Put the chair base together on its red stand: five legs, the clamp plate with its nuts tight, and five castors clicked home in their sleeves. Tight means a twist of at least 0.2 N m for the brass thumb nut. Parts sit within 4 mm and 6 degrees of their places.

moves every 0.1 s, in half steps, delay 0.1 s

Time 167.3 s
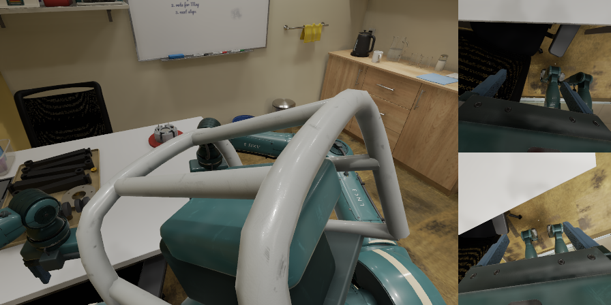C534 R485635387500600500598500521110e559591374 L409643333500600500598500520110e377585265

hold
R515494503 L510490506
R538488507 L526476516
R561480513 L542460525
R574476516 L552450531
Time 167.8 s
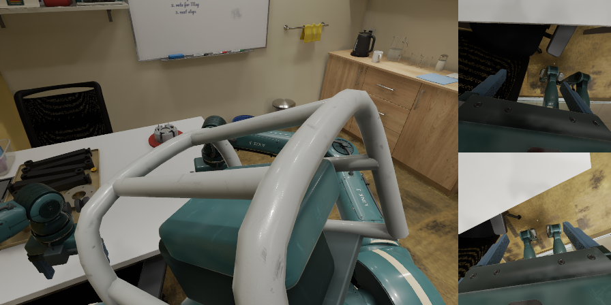C534 R492633388500600500598500521110e565590374 L413639336500600500598500520110e380576269

R579472518 L557448536
R581472517 L557448536
R571474515e558484486 L552454531
R558480513e552478482 L542462525
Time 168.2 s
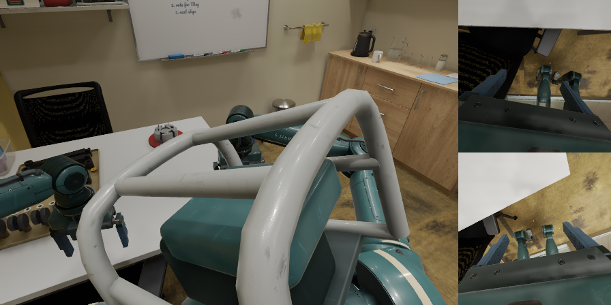C534 R508627392500600500598500521110e579588372 L425628343500600499598501520110e388562278

R538488507e533478485 L526476516
R517496502 L512490505
hold
hold
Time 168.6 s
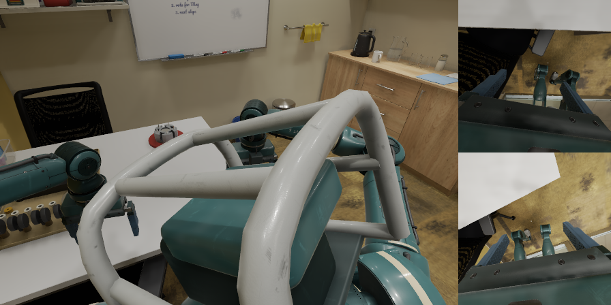C534 R513625393500600500598500521110e583586370 L428625345500600500598500520110e391559281

hold
B502498495
B506492481
R501500502 L501500502 B512483463
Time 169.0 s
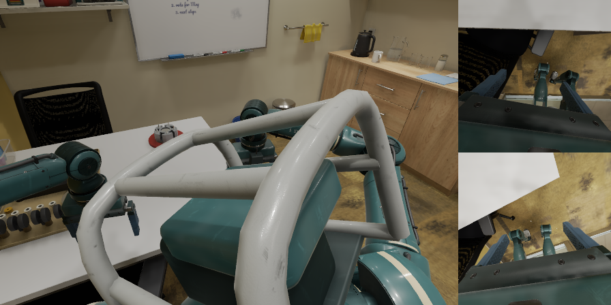C534 R516625394501600500598499519110e586585370 L430625347500600500598500518110e392559284

B517476448
B520471438
B521469433
B520470435
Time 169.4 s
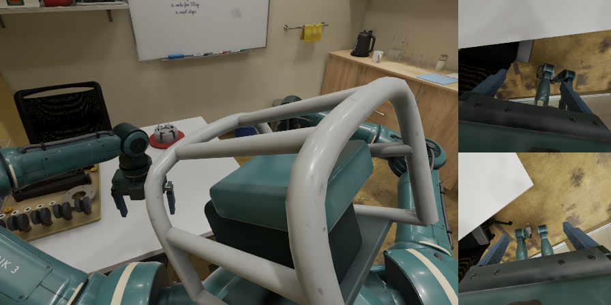C534 R546625401500600500600500502110e611585365 L454625369500600500600500501110e405559314

B517475444
B513481458
B508489475
B506498487
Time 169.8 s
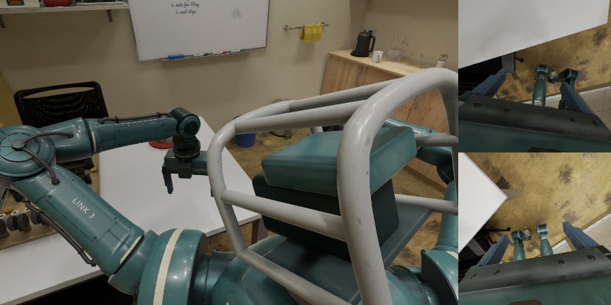C534 R570625402500600499599500489110e629586358 L474625383500600499599500488110e418559334

B513505484
B527510467
B541513450
B550515439
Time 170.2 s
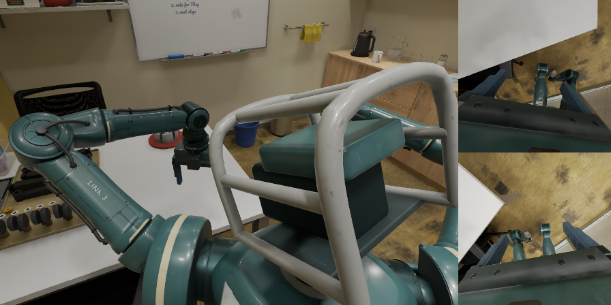C534 R577625408500600500598500481110e632585360 L480625397500600500598500480110e420559354

B551515438
B545513445
B534510458
B518505477
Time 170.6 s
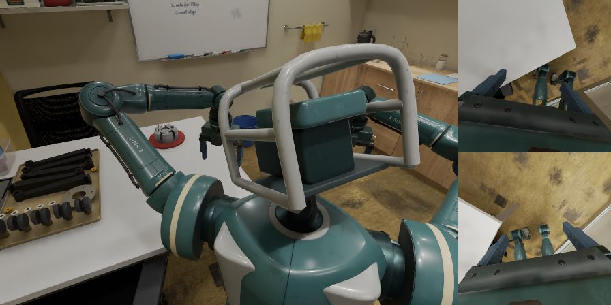C534 R592626419500600499594500465110e639585362 L495626424500600499593500464110e429559390

hold
hold
hold
hold
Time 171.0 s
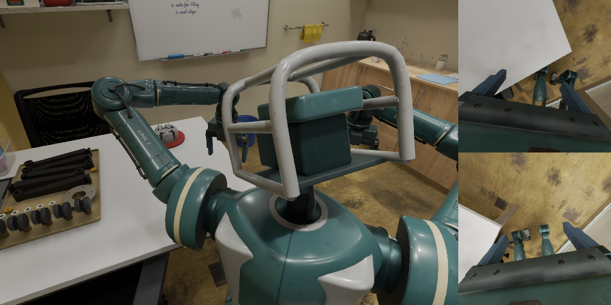C534 R593625419500600499593500464110e640585362 L496625425500600500593500463110e430559392

hold
hold
R526502480500510500500 L482506514500496500488
R553504459500520500500 L459516530500492500473
R571506445500526500500 L427528551500486500500
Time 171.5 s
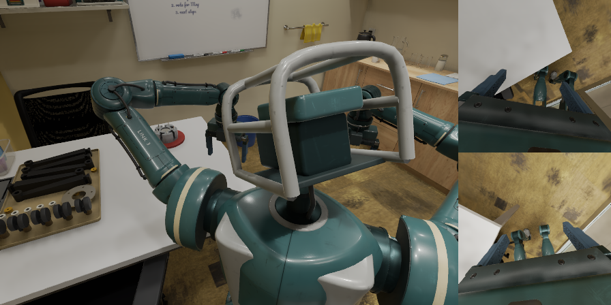C534 R596626416500600499592500460110e644586357 L494626427500600500594500465102e427561392

R572506443500526500500 L401538565500482500470
R572506440500528500500 L381546571500480500500
R574506439500528500500 L374548565501478502473
R575506441500528500500e535512419 L371548556501476502500
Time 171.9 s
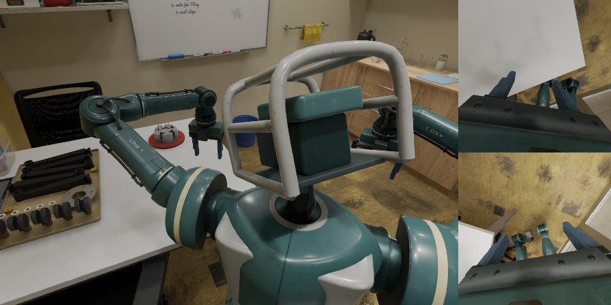C534 R614627403500600500581500441110e654590341 L470636441501600499598499479061e415576389

R572508443500526500500e528512420 L371548547501476502475
R564506446499524498500 L381544535501478502500
R558506452497522499500 L395540523501482502500e473556474
R559504453498522501500 L398540517501482502487e483512468
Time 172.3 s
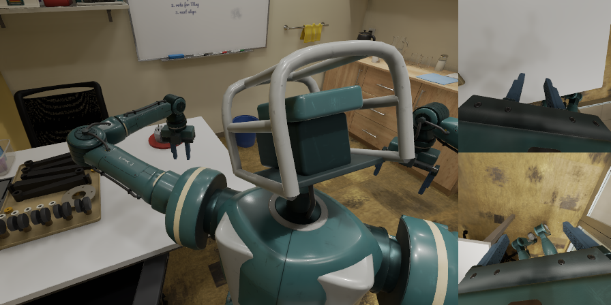C534 R627628392500600500569500428110e659593325 L446645449501600500600499495036e407592385

R567506447500524500500 L384542511501478502500e491474462
R572506443500528500500 L370544502501476502500e496462462
R575506441499528498500 L365546491501476502500e498466465
R573506444499526498500 L367546483501476502500e499474471
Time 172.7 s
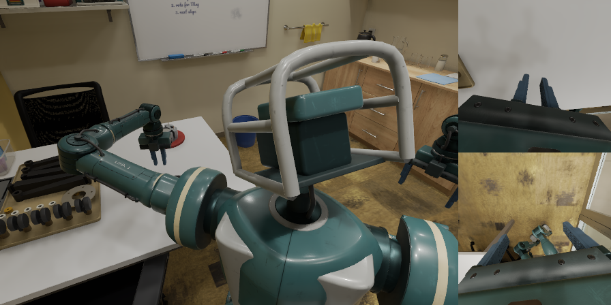C534 R640629382499600500556500417110e660598310 L424653450501600499600499508023e406586377

R564506449500524500500 L367548474501476502500
R549504459500520500500 L367548465501476502500
R526502480 L368548454500476500500
L370546446501476502500
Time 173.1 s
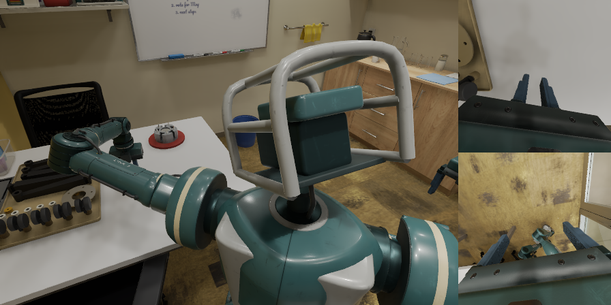C534 R652630372500600501542501409110e660601301 L393665443501600499596500527023e405585373

R500500500 L377544442501478502500
L398536447501482502500
L433524463500488500500
L467512479
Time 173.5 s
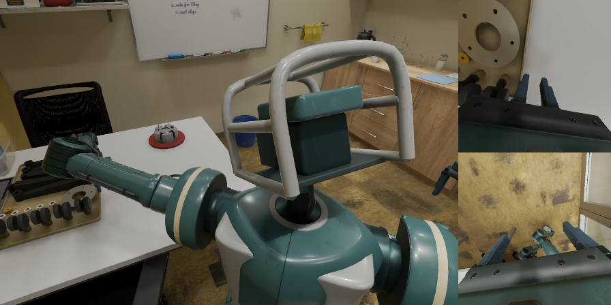C534 R652630372500600500542500409110e660601301 L373672433500600500592500539023e404587371

L489504492
L496500497
L500500500
hold
hold
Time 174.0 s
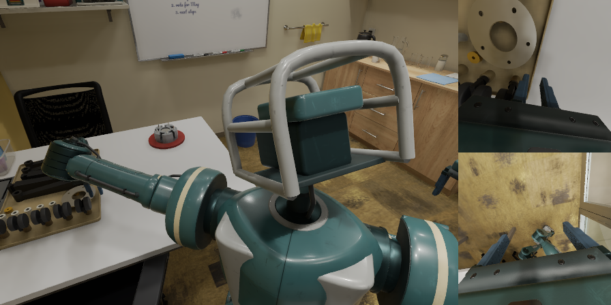C534 R652630372500600500542500409110e660601301 L370673431500600500592500540023e404587371

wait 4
L499500498
hold
hold
hold
L504514500
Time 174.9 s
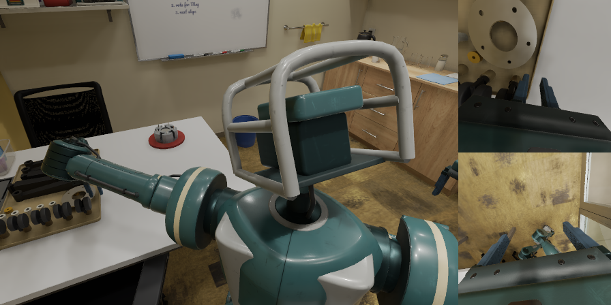C534 R652630372500600500542500409110e660601301 L370673431500600500592500540023e404587371

L505530502500502500500
L505540502
L500540500
L500538500
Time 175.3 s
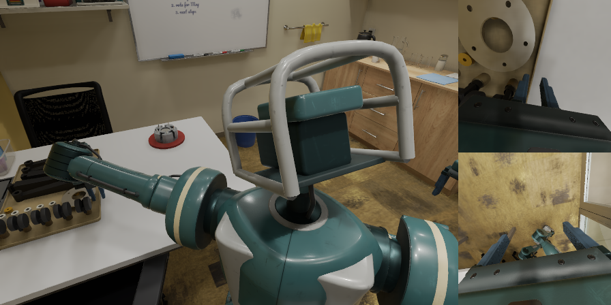C534 R652630372500600500542500409110e660601301 L371680431501600500592500539023e403590372

L498534501501500502493
L495522498
L488508495
L491500496
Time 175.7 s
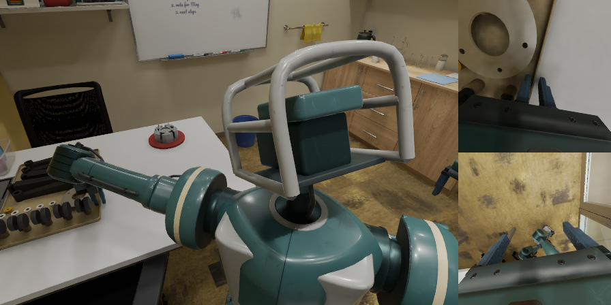C534 R652630372500600500542500409110e660601301 L370685431500600500592500539016e403592374

hold
hold
L500498500500500500483
hold
hold
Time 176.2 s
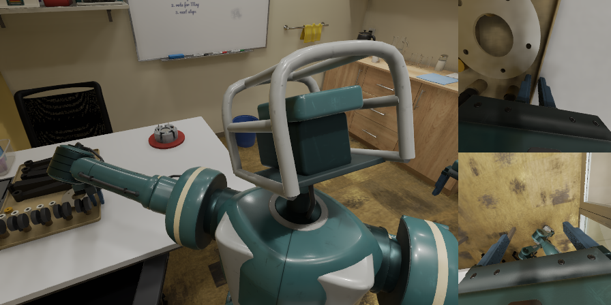C534 R652630372500600500542500409110e660601301 L370684431500600500592500539007e403592374

hold
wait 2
L501500497
L509500495
L524500494500498500500
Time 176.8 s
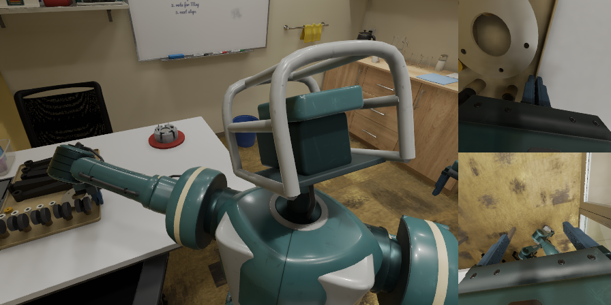C534 R652630372500600500542500409110e660601301 L370684431500600500592500539004e403592373

L541500492
L564502489498496496500
L577502492498496496500
L584502492498494496500
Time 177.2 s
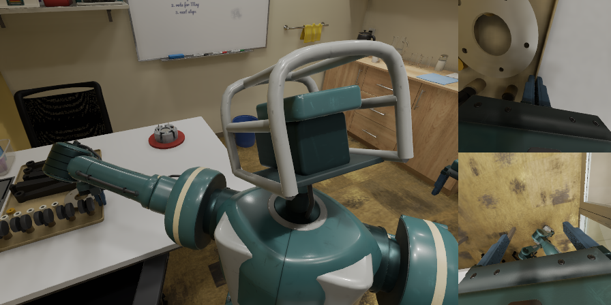C534 R652630372500600500542500409110e660601301 L376684430498600501591501541004e404587371

L587502493
L588502495497496495500
L588502495497496495500
L588502495496496493500
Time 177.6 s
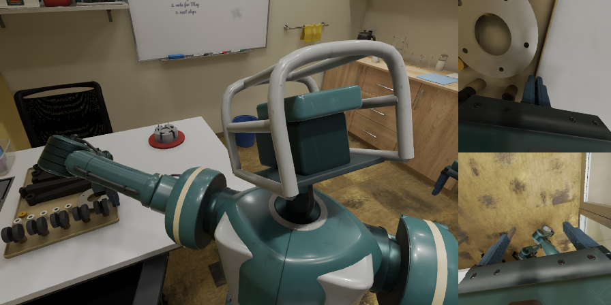C534 R652630372500600500542500409110e660601301 L391684429497600501590502544004e405582369

L588502495e509482509
L589502497496498493500e508488512
L589502497497498495500
L589502499497498495500
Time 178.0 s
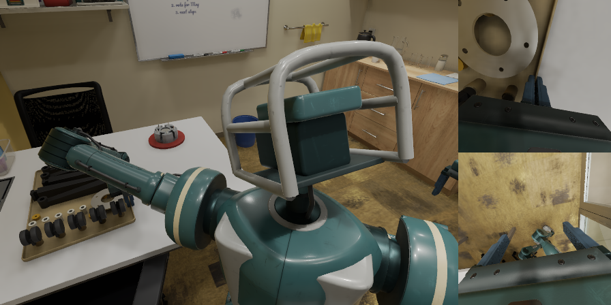C534 R652630372500600500542500409110e660601301 L405684428498600502588501547004e407578371

L589502499496498493500
L590502500496498493500
L590502500496498493500
L590502500496498493500
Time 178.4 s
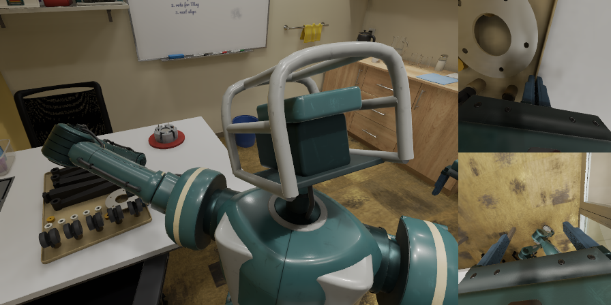C534 R652630372500600500542500409110e660601301 L420684428497600502587501550004e408578373

L589504501496498493500
L590504503496498493500
L590504505496498493500
L592504504496498493500
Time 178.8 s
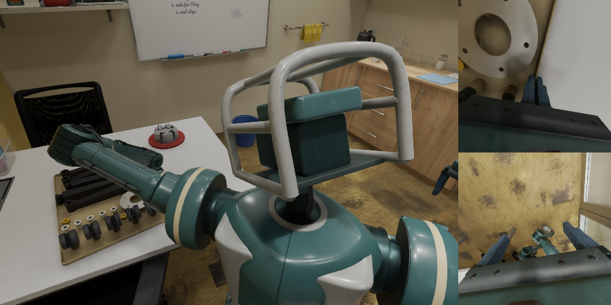C534 R652630372500600500542500409110e660601301 L434684429497600502585502553004e407582377

L592504504496498493500
L590504505
L591504507496500493500
L590504508496500493500
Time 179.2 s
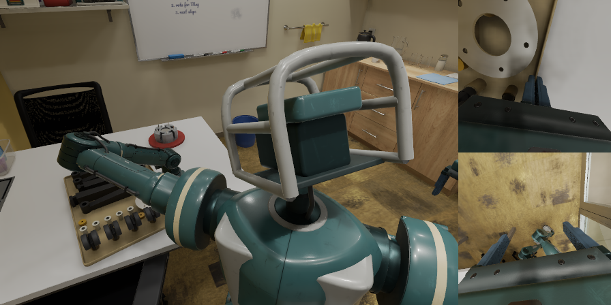C534 R652630372500600500542500409110e660601301 L449684431497600502582502556004e406593383

L590504509495498491500
L589506510
L589506510496500493500
L589506510496500493500e534614539
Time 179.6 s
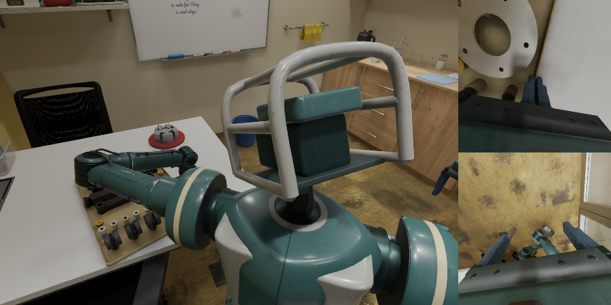C534 R652630372500600500542500409110e660601301 L463684433497600501580502560004e407615389

L588506513496500493500
L589506515496500493500
L587506516498500492500
L588506517498500492500
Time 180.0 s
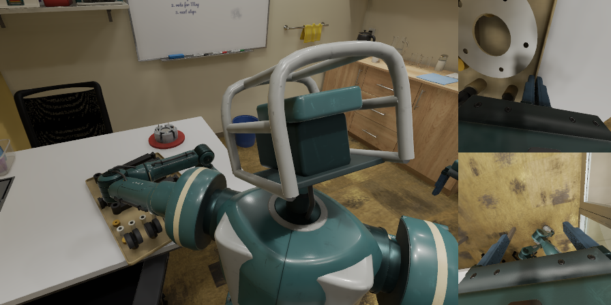C534 R652630372500600500542500409110e660601301 L477684437496600501578502563004e417633397

L588506517498498492500
L589506519
L587506520496500493500
L586506523496500493500e563520544
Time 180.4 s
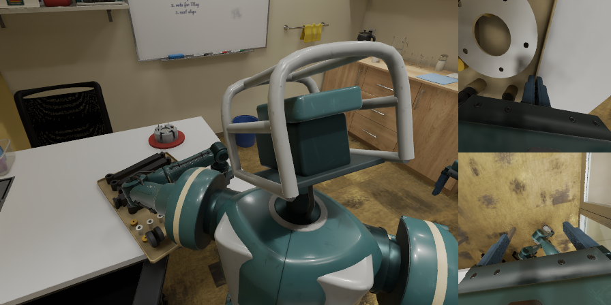C534 R652630372500600500542500409110e660601301 L492684440497600501575502566004e430643406

L586506523498498492500e561508543
L584506522498498492500e561506538
L579506522498500492500e557500536
L571506519498500492500e550498531
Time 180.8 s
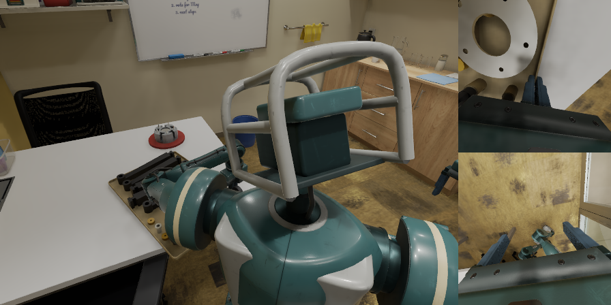C534 R652630372500600500542500409110e660601301 L505684445497600501572502570004e442643414

L560506516
L547506512
L535506507498504492500
L521506501
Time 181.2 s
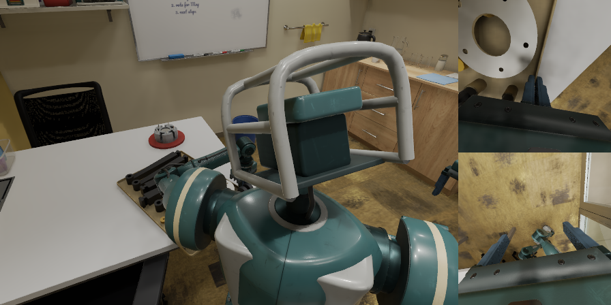C534 R652630372500600500542500409110e660601301 L513684448497600501570501571004e448643417

L509506495
L506506495
hold
hold
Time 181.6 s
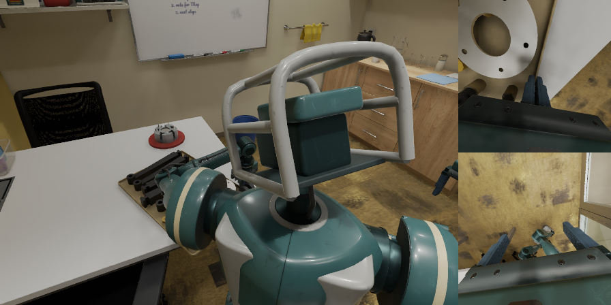C534 R652630372500600500542500409110e660601301 L513684448499600502570500571004e447643417

L510506497496506497512
L511504499
L511494499
L509482500e497482508
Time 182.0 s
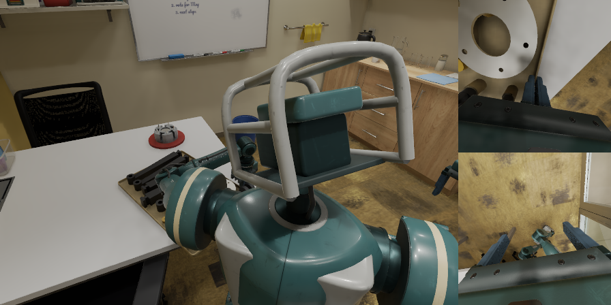C534 R652630372500600500542500409110e660601301 L513684448498600501570501571005e447643417

L501460502e489464513
L480446506498508496510e476454510
L449448515499514498500e456456498
L423454524499520498524
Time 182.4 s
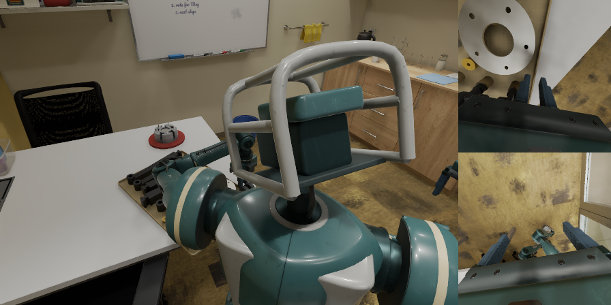C534 R652630372500600500542500409110e660601301 L507673451500600501576500565023e442635419

L405464529497522499500
L401476531498524501518
L423490524500518500500
L449498515500512500500
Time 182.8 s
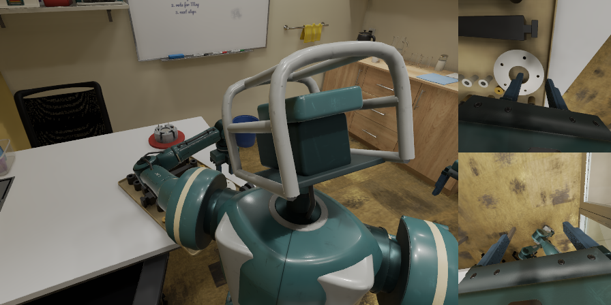C534 R652630372500600500542500409110e660601301 L491669456500600500584500554046e430629413

L476502506500506500500
hold
hold
hold
B497497500
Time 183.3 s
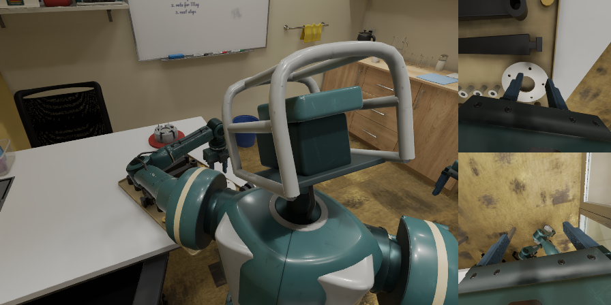C534 R652630372500600500542500409110e660601301 L487669457500600500585500552046e428628412

B492491500
B486484499
B484482499
B486485499
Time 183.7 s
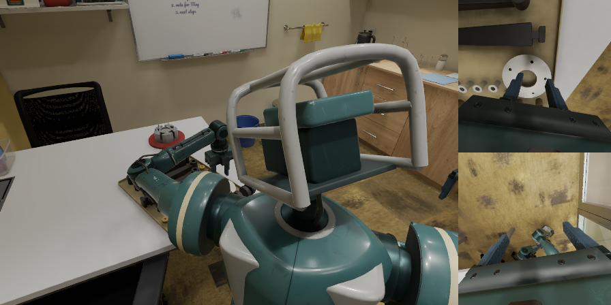C534 R656630365500600500542500409110e663601294 L491669450500600500585500552046e432628406

B494492500
B504494500
L499502503 B513490500
B520482500
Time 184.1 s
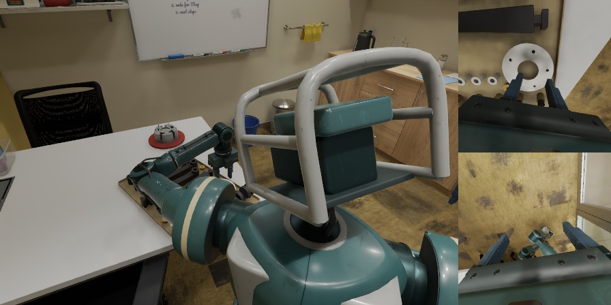C534 R659630364500600500542500409110e667601293 L494669450500600500585500552046e436628405

B526474500
B531469500
B534467500
B534466500
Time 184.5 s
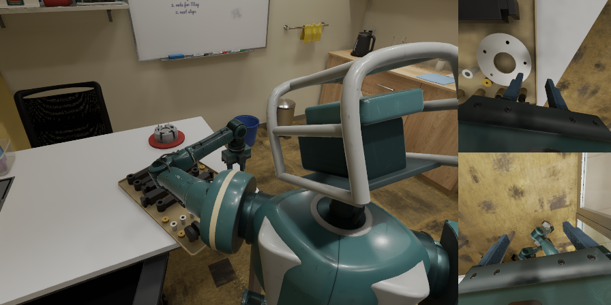C534 R675630371500600500542500409110e682601300 L510669457500600500585500552046e451628412

B533468500
B529471501
B523477501
B516484500
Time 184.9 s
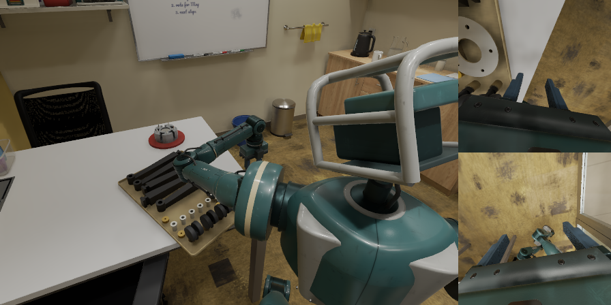C534 R691630379500600500542500409110e698601308 L526669464500600500585500552046e467628419

B509492500
B504496502
B505496508
B511492516
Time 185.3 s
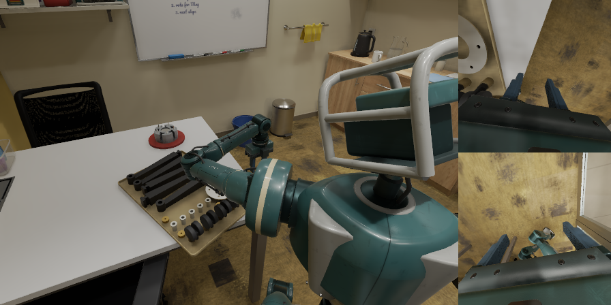C534 R694630381500600500543500410110e702601310 L528669465500600500585500553046e470628420

B518486524
B524481532
B530478539
B535475546
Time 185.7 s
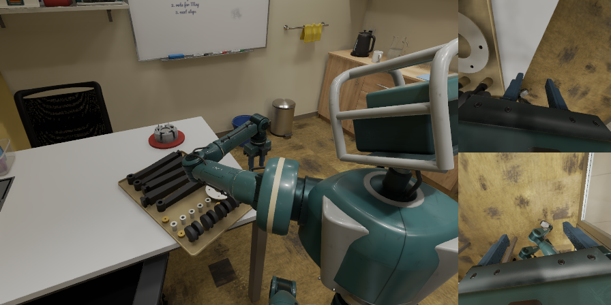C534 R699630398500600500551500414110e713601329 L527669467500600500580500560046e472628417

B539472551
B543469557
B546467561
B549466564
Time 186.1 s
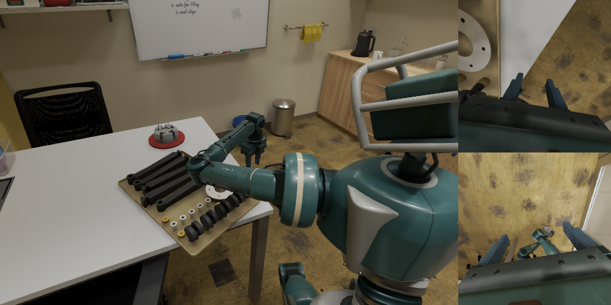C534 R704630431500600500564500423110e729601365 L523669471500600500569500572046e477628413

B550465566
B551464568
B551464568
B551465567
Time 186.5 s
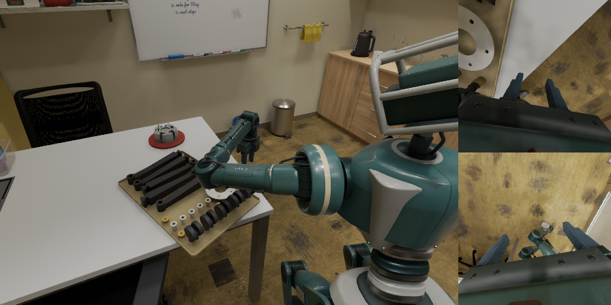C534 R703630471500600500578500437110e740601411 L517669475500600500554500584046e484628409

B550466565
B547467562
B544468558
B540471554
